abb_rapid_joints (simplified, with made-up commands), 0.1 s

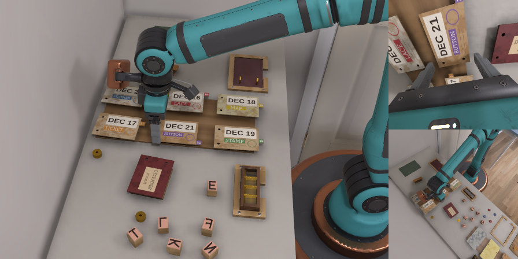R joints 19 2 111 0 68 3, 616 -196 43, 0 0 -100, 38 93 0, 89. Camera 795 606 906, -22 -64 -73, -95 30 2
MoveAbsJ [19.4,1.6,110.5,0.1,67.9,2.8], v10, fine, tool0;
g_MoveTo 89.0;

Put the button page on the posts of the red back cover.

MoveAbsJ [19.4,1.9,111.4,0.1,66.7,2.8], v80, fine, tool0;
